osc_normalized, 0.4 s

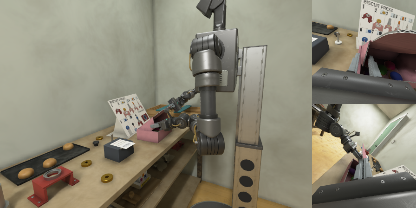R 387 -122 195, 1 100 0, 63 0 78, 2. L 416 86 114, 96 -7 -27, -8 -100 0, 26. Base. Camera -62 961 440, 46 -87 -18, -89 -46 -3

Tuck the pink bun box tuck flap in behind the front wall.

[0.000, 0.000, 0.000, 0.000, 0.000, 0.000, 1.00, -0.097, 0.222, 0.101, 0.058, 0.081, -0.579, 0.45, 0.000, 0.000, 0.000]
